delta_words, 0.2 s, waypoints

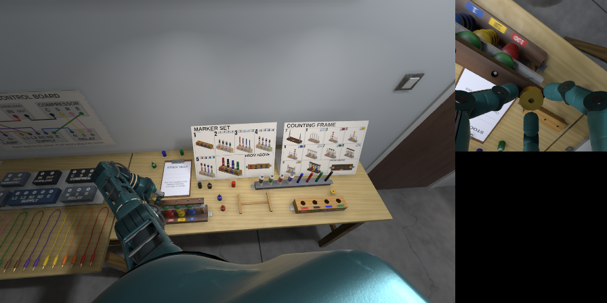R -317 771 341, 0 100 0, -99 0 -14, 34, tips 0 -25 152, 22 13 152, -22 13 152. Base. Head -35 52. Camera 1726, 0 79 62, 100 0 0

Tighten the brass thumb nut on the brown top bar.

R near 1 ccw 23 open 3t500499501i502501501m499501501 B500500500 E500500
